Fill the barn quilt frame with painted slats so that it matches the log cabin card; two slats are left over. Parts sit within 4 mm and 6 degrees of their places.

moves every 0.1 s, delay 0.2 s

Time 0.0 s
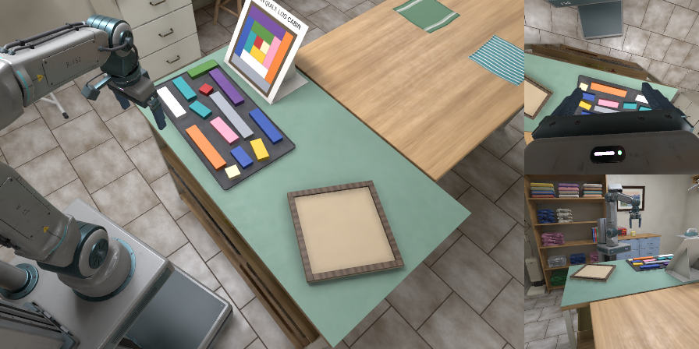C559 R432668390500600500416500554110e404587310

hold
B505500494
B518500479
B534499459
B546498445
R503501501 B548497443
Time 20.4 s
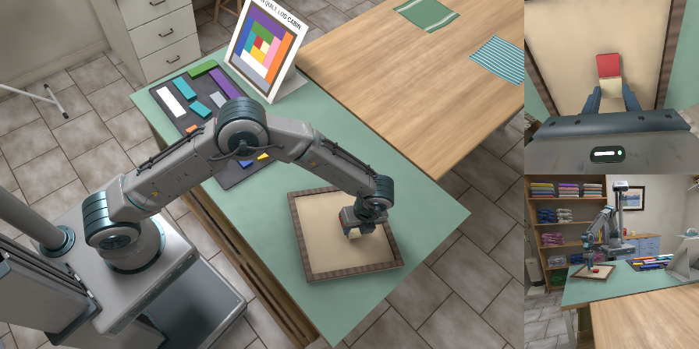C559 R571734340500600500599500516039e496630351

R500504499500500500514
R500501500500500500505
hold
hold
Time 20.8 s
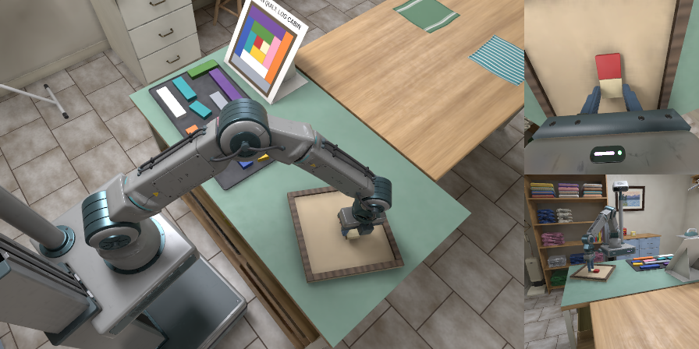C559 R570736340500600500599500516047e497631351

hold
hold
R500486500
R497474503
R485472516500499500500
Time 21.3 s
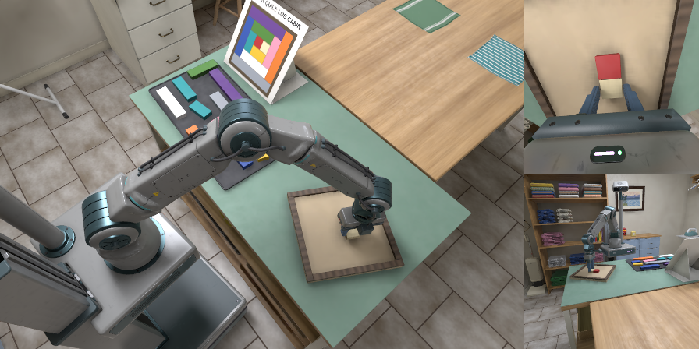C559 R570736340500600500599500516044e497631351

R472480531500498500504
R464487541500497500500
R461492543499496500500
R460495542499496500500
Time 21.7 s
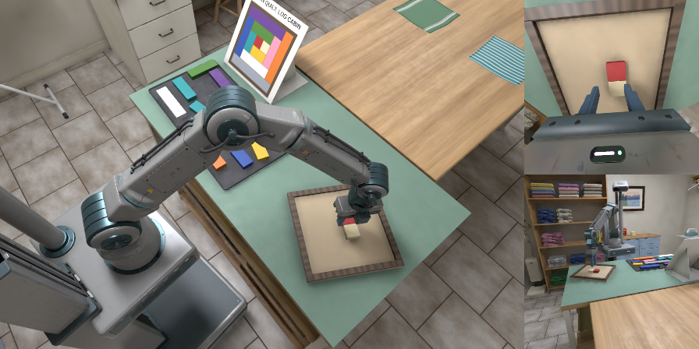C559 R563726349500600500598500518048e486620356

R461496543500496501500
R461496542500497501500
R461498542500497500500
R460500543500497500500
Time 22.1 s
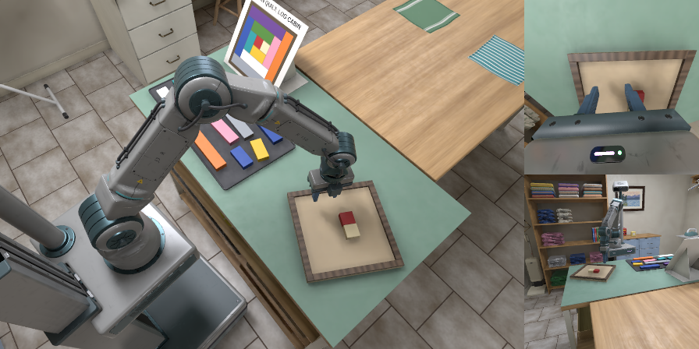C559 R546723367500600500597500524048e474613364

R461501543500496501500
R461503543500496501500
R461504543501497500500
R460505543501497500500
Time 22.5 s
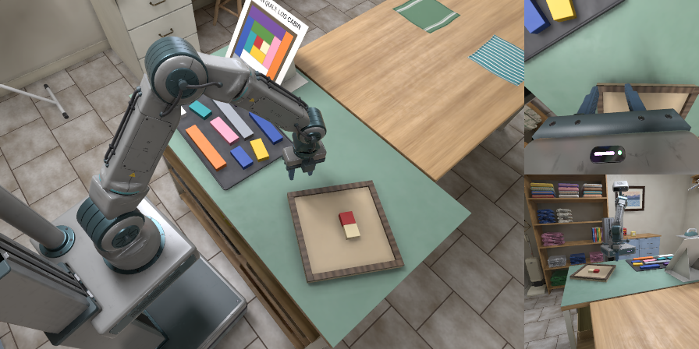C559 R530723385500600500596500529048e463609370

R461506542500496500500
R461507542500496500500
R463508541500497500500
R471512532
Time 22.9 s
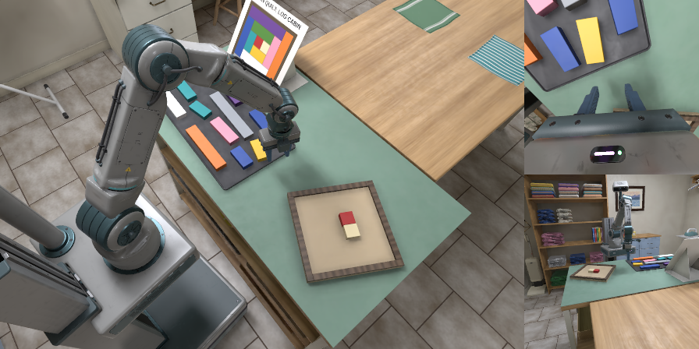C559 R514726402500600500594500534048e454608376

R481515521500499501500
R492510510
R497503503
hold
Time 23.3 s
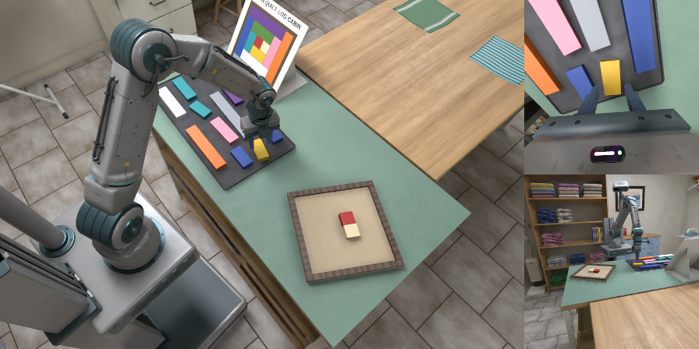C559 R503731414500600500593501536048e451610382

hold
R502508500
R503515500501499499500
R502516501
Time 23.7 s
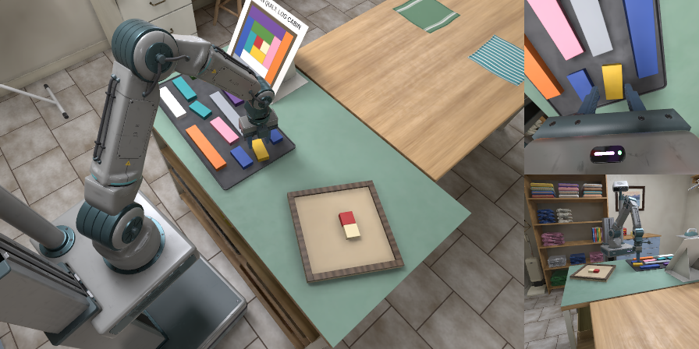C559 R503731415499600500593501536048e451611382

R501513500
R500509500
R500505500
hold
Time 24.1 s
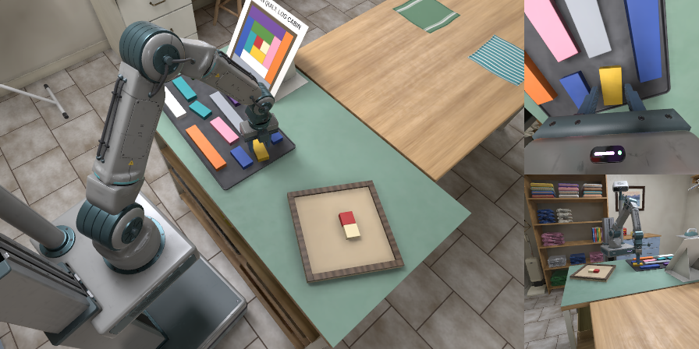C559 R504737415500600501593499536048e454614384

hold
R500500500500500500487
hold
hold
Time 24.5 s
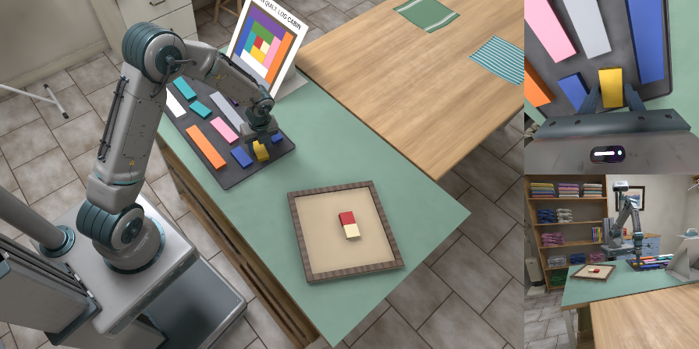C559 R504738415500600501593499536048e454614385

hold
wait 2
R500493500
R500485500
R501477498
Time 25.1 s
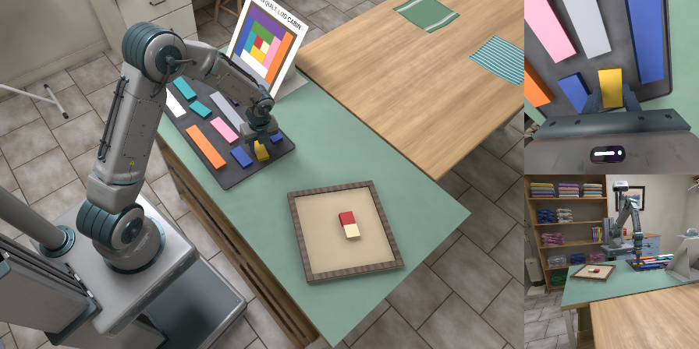C559 R504737415500600501593499537039e453613384

R503475497
R507479492
R510486488
R508493490
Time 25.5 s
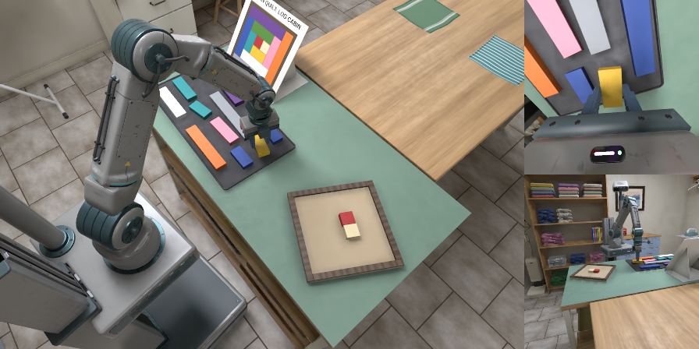C559 R505728413500600501593499536039e450609380

hold
hold
hold
R499500500
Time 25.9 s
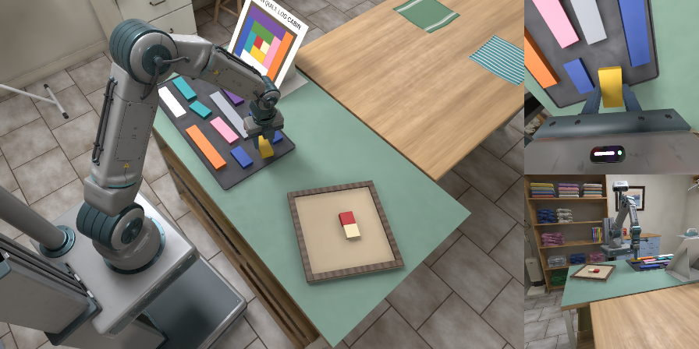C559 R507726411500600501593499536039e451608378

R500500500
R505498494
R514495483500501500500
R522492471500502500500
R529490463500503500500
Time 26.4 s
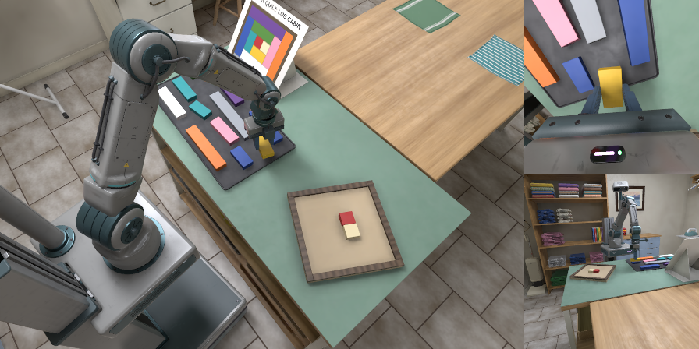C559 R509726408500600501593499536039e452608377

R532489460500504500500
R533489459499505500500
R533490458499505500500
R533492458500504500500
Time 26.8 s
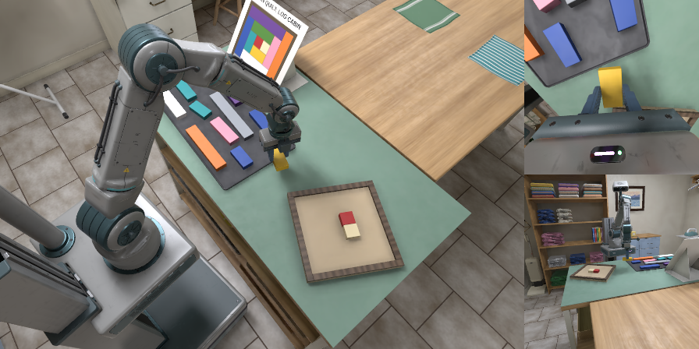C559 R522721392500600501595500531039e458606370

R533493458500504500500
R533494457500504500500
R533494458499504500500
R533495458500505500500
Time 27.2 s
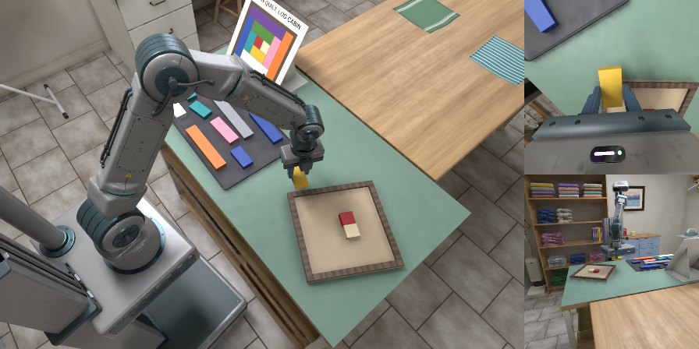C559 R535718374500600500597500525039e466607364

R533497459500505500500
R533498458500504500500
R529498462500503500500
R523499470500502500500
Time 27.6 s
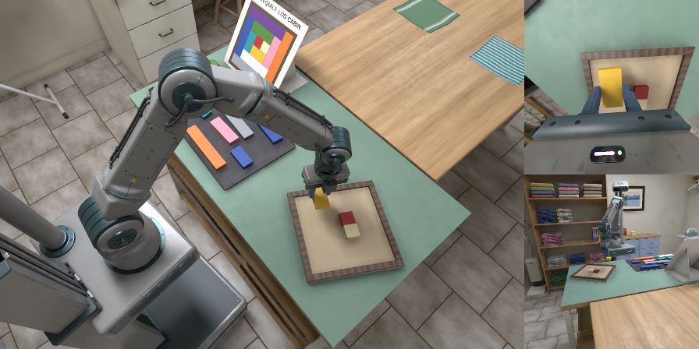C559 R549717357500600500598500519039e475611359

R514500482
R506500493
hold
hold
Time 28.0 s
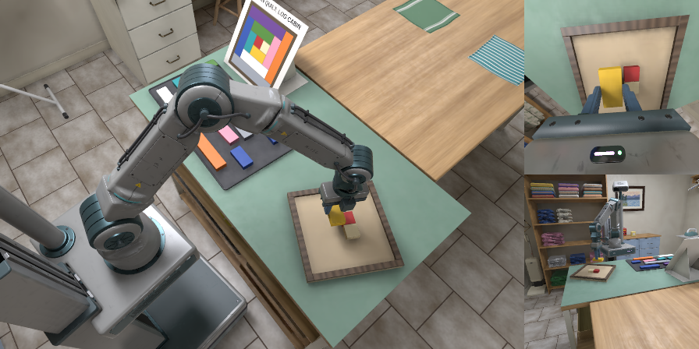C559 R556717348499600500599501517039e480614355

hold
R504506495
R508513490500501500500
R508521490
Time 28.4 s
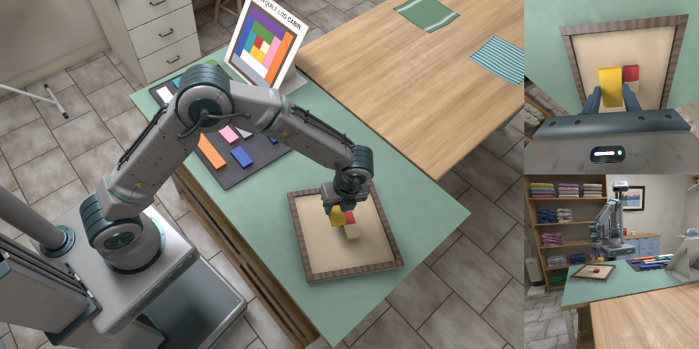C559 R556717348500600500599500517039e481615355

R505525494
R502524498500500499500
R501521499
R500515499
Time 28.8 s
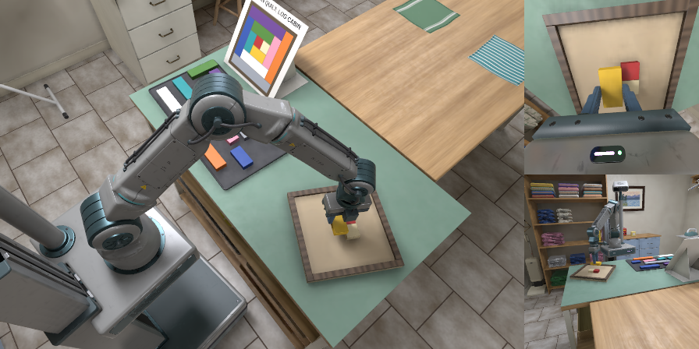C559 R559727345500600500599500516039e486620355

R500512500
R501508501
R502506501
R502505500
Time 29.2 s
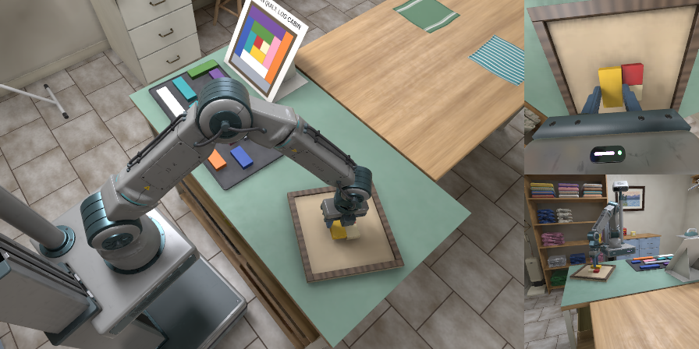C559 R559732345500600500599500516039e489622355

R501506500
R500505500
R500503500500500500514
R500501500500500500503
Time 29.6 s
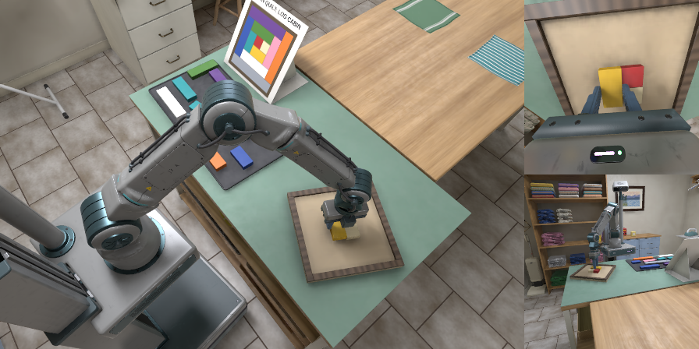C559 R559735345500600500599500516039e490624355

hold
hold
hold
hold
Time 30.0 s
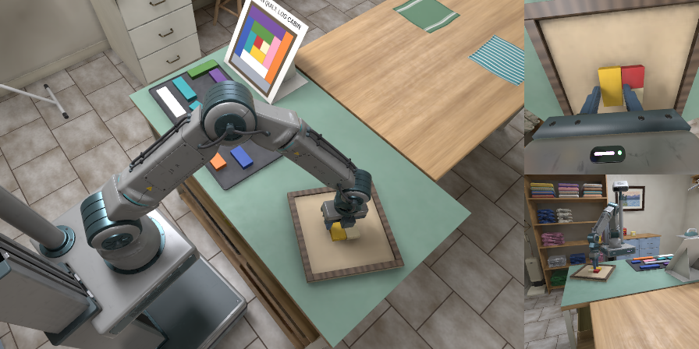C559 R559735345500600500599500516042e490624355

hold
R499487501
R496475504
R483475517500498500500
R470484530500496500506
R463491539500494500500
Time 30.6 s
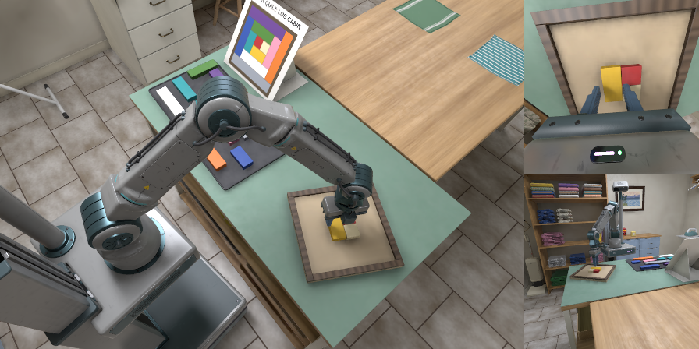C559 R557728347500600500599500517042e485619356

R461494541500493500500
R461496541500493500500e472483511
R461497540500493500500e473485509
R460497540500492501500e474487510
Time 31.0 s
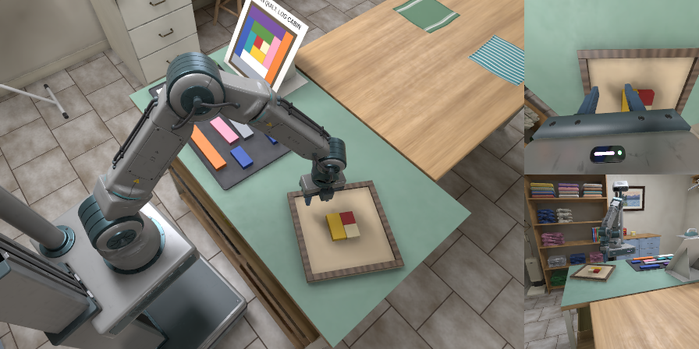C559 R541725364501600500597499526048e473611362

R460497540500492501500e474489511
R461497541500492500500e474490510
R461498541500492500500
R460499541500492501500
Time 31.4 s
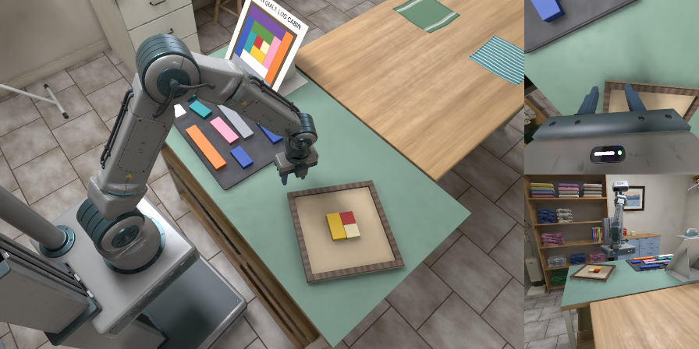C559 R525724381501600500593499537048e461605366

R460499540500493501500
R461499540500493500500
R460500541500492500500
R460501541500492500500
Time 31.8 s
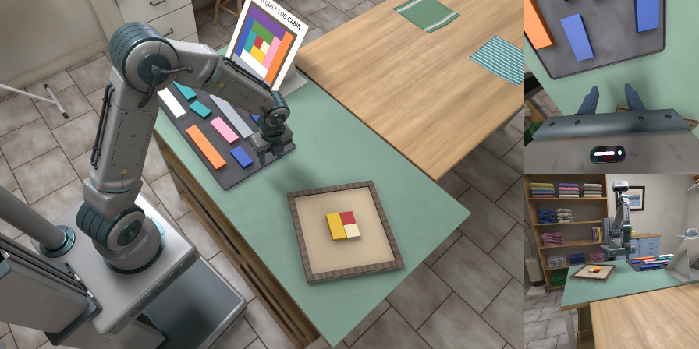C559 R508723398500600500588500547048e452603370

R460501541500492500500
R461501540500493500500
R461502540500493501500
R460503541500492501500
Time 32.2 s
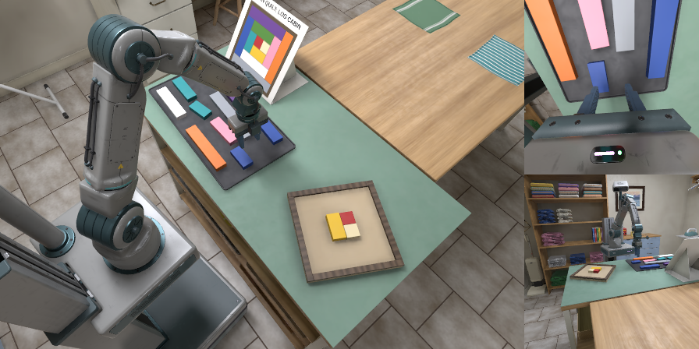C559 R492723415501600500582500557048e443603375

R460504541500492500500
R460504541501492500500
R460504540501492500500
R461504540500492500500
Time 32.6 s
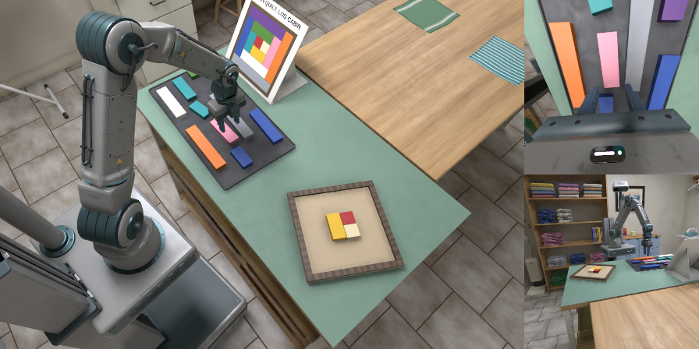C559 R475725432500600500575500566048e436606382

R460504540500493500500
R461505540500493501500
R463506538500494501500
R471510529500496500500
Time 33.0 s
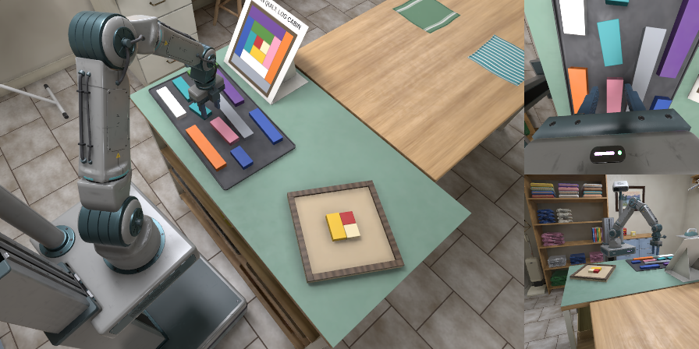C559 R459727449500600500568500573048e429611390

R480513519501498500500
R491509509501499500500
hold
hold
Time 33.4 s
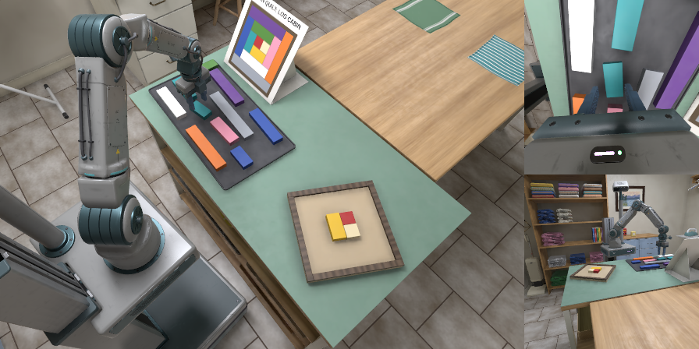C559 R450731458500600500565500576048e425616396

hold
R502508501
R504515502
R503517502
